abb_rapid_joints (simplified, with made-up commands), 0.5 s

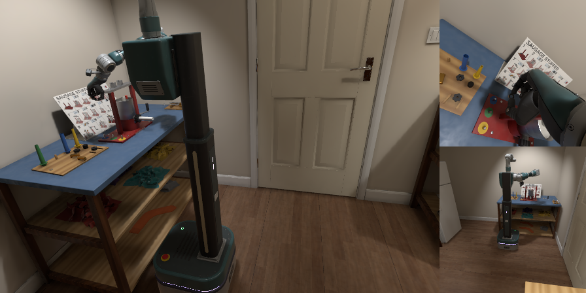R joints 107 53 -117 119 52 -64 84, 541 -165 1008, 2 -1 -100, 99 -10 2, 3, tips 18 33 107, 19 58 109, 6 44 66, -10 42 58, -22 41 53. Torso joints 739. Base. Camera -514 967 1349, 29 -86 -43, -96 -29 -7
MoveAbsJ [106.9,53.4,-117.2,118.8,52.2,-64.3,83.6], v10, fine, tool0;
g_MoveTo 3.4;
Set_thumb [17.7,32.9,106.8];
Set_index [18.6,58.3,108.7];
Set_middle [6.3,44.1,65.6];
Set_ring [-10.2,42.0,58.4];
Set_little [-21.7,41.0,53.0];
Set_torso [738.6];
Set_base [0.0,0.0,0.0];

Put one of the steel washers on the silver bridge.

MoveAbsJ [116.9,69.8,-118.5,116.6,66.8,-58.4,54.8], v300, fine, tool0;
g_MoveTo 0.3;
Set_thumb [17.7,35.0,105.7];
Set_index [19.2,54.6,107.0];
Set_middle [6.3,44.1,67.6];
Set_ring [-10.2,41.0,60.4];
Set_little [-21.4,40.3,54.0];
Set_base [0.0,-0.1,0.0];
